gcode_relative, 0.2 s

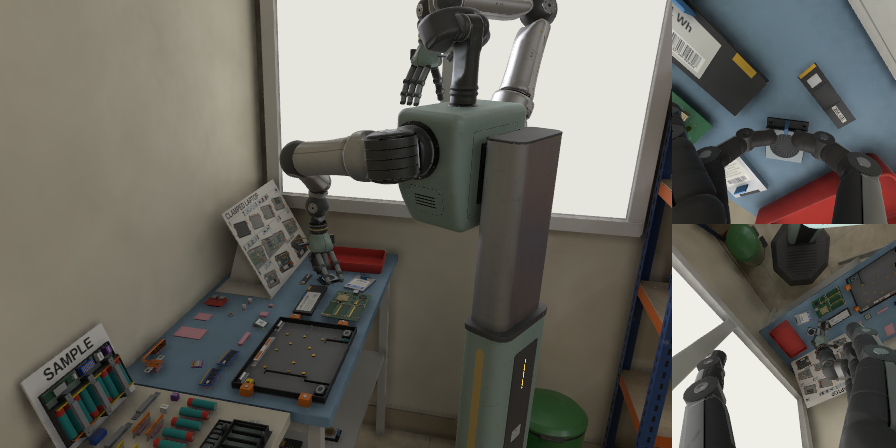R 292 -181 604, 0 0 -100, 0 100 0, 126, tips 0 -75 145, 23 74 147, 0 74 147, -23 74 147. L 534 9 27, -10 4 -99, 95 -30 -11, 14, tips 0 17 129, 23 -103 129, 0 -15 131, -23 -102 129. Base. Camera -660 1139 790, 66 -67 -34, -71 -71 0

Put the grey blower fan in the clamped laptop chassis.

T2 G91 G1 X1.4 Y-1.0 Z-10.5 A-0.3 B-0.3 C0.0 S14.1
